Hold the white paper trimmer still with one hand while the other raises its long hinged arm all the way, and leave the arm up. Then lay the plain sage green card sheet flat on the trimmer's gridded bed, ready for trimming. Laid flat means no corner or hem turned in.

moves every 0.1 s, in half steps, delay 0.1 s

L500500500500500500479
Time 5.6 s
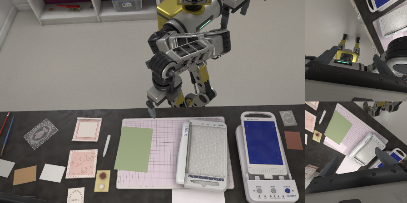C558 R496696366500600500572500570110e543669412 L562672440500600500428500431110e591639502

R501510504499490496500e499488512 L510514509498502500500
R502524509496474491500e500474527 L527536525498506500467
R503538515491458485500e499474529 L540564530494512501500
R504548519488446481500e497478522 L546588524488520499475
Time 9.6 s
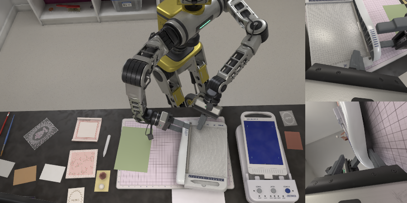C558 R517759372593523472482596521072e471675387 L530766376464576445416500555000e595703457

R495454488514504477460
R496442483520504478460
R500432475527504482464
R499430469534504488500
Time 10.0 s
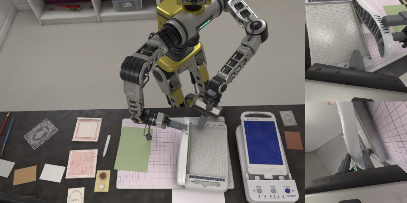C558 R516751370595514472495594533035e470673388 L530766375465576445416501555000e595703457

R499432463537504493500
R500436459539504493500
R499438454539504493500
R498442450541506493500
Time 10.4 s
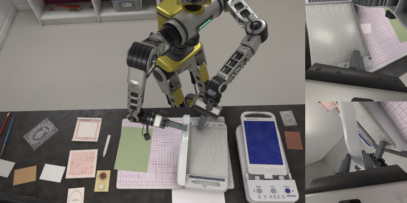C558 R515739363595517474500584555034e477662393 L530766375465576445416501555000e595703457

R495438445540506495500
R493440443540506495500
R494446441541504493500
R494452441541504493500
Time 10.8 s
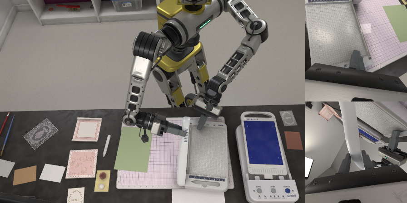C558 R513728353595522477503567575034e483655397 L530766375465576445416501555000e595703457

R492458438540504495500
R491460436540504495500
R491466436540504495500
R492472438538504495500
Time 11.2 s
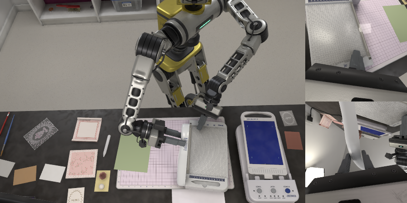C558 R512721342595525481505546589034e485656396 L530766375465575445416501555000e595703457

R492478447532504495500
R492482455527504498500
R495488470519502498500
hold
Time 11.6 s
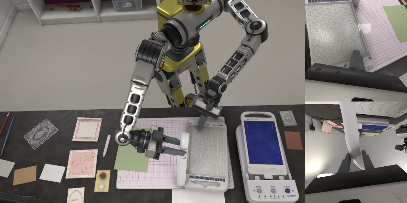C558 R511718333595527485506529595034e484660393 L530766375464575445416501555000e595703457

hold
R499500494504502499540
R499500496502500500540
R496504501501500502520 L501518504507498498500
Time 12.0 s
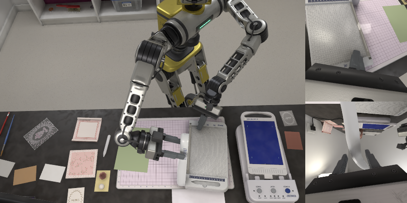C558 R511717333595526485507529595069e484660392 L530766375464575445416501555000e595703457

R491506502 L501504504
R474506504503502505500 L501484506507498498500
R455508508502502509497 L503462513
R434518509504504515500 L509440523503500497500
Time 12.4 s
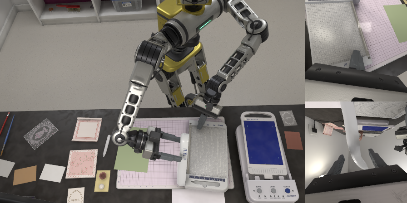C558 R507718333594530484507529596073e484660393 L531764376466577447416500554000e595702457

R421534510509506523490 L513432532505502497500
R411554511515508532500 L519426542505502497500
R406568512521510540490 L525424551507502496500
R402576515524510545500 L529420559510504494500
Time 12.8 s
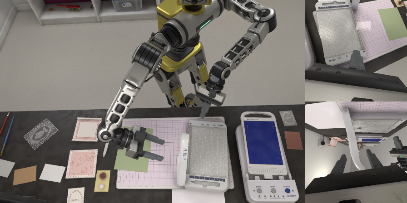C558 R489727335586549483507522597051e482662392 L534749384467580449416500554000e601692461

R400578515524510545491 L530418561510504494500
R402580513522510545500 L530418563510504492500
R408580515521510540494 L529418565510504492500
R423584512519508533500 L531418565510504494500e528450546
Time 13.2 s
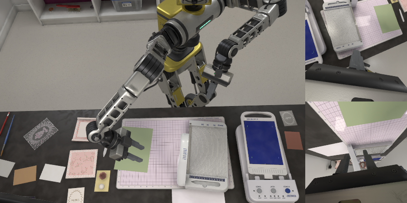C558 R468744339564576489509507599036e483669387 L541731397470585456418501557000e609680469

R440586510514506526500 L532418563510504494500
R466576506508504516500 L527428556510504494500
R487560503 L522444545508504494500
R498534500500500502500 L513470524505502497500
